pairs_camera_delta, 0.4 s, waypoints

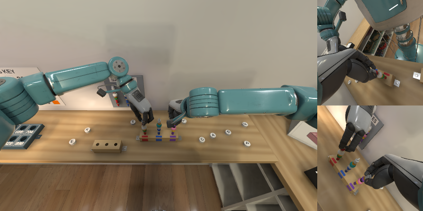R 67 64 511, 0 71 71, -28 -68 68, 7, tips 12 36 123, 24 56 125, 7 60 125. L -66 61 514, 0 71 71, -83 -39 40, 8, tips 16 -36 124, 25 -59 126, 6 -58 125. Base. Head 0 45. Camera 547, 0 -71 -71

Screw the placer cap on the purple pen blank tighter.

R: position x=+1 y=-1 z=-1 rotation rx=-0.2 ry=-17.3 rz=-17.4 grip=+7 thumb thumb_x=+0 thumb_y=-3 thumb_z=+0 index index_x=+0 index_y=+3 index_z=+0 middle middle_x=+0 middle_y=+4 middle_z=+0 | L: position x=-1 y=+0 z=-1 rotation rx=+0.0 ry=-17.6 rz=-17.5 grip=+9 thumb thumb_x=-1 thumb_y=+5 thumb_z=+0 index index_x=-1 index_y=-5 index_z=+0 middle middle_x=+0 middle_y=-5 middle_z=+0 | base forward=+0 left=+0 turn_left=+0.0
